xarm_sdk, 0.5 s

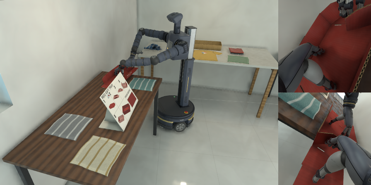R 539 -84 819, 5 7 -100, 58 81 9, 96, tips 15 -12 123, 21 106 124, 4 106 125, -13 107 122, -27 103 103. L 695 64 795, 2 -3 -100, -34 94 -4, 96, tips 15 12 122, 20 -102 125, 4 -106 126, -13 -107 121, -28 -104 102. Base. Camera 920 1997 1703, -19 -85 -50, -97 23 -1
right.set_servo_cartesian([539.2, -84.3, 818.5, 174.9, 0.1, 144.6])
right.set_gripper_position(850)
right.move_thumb(15.2, -12.1, 122.5)
right.move_index(20.7, 106.0, 124.1)
right.move_middle(3.8, 106.1, 125.3)
right.move_ring(-12.7, 106.7, 121.6)
right.move_little(-27.5, 103.0, 103.0)
left.set_servo_cartesian([695.3, 64.4, 795.4, -177.9, 0.2, -160.3])
left.set_gripper_position(850)
left.move_thumb(15.4, 11.8, 122.3)
left.move_index(20.5, -102.5, 125.2)
left.move_middle(3.9, -105.7, 126.0)
left.move_ring(-12.6, -106.9, 121.1)
left.move_little(-27.8, -104.4, 102.2)
base.move(0.0, 0.0, 0.0)

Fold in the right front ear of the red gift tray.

right.set_servo_cartesian([540.6, -84.3, 817.5, 174.9, 0.1, 144.5])
right.move_thumb(15.2, -12.0, 122.6)
right.move_index(20.9, 108.5, 123.3)
right.move_middle(3.8, 105.9, 125.3)
right.move_ring(-12.8, 106.8, 121.7)
right.move_little(-27.8, 104.9, 102.5)
left.set_servo_cartesian([695.0, 64.8, 788.3, -178.3, -0.1, -160.3])
left.set_gripper_position(759)
left.move_thumb(15.3, 8.2, 123.6)
left.move_index(20.6, -106.1, 123.3)
left.move_middle(3.7, -103.7, 126.3)
left.move_ring(-12.7, -106.7, 121.2)
left.move_little(-27.7, -104.4, 102.3)
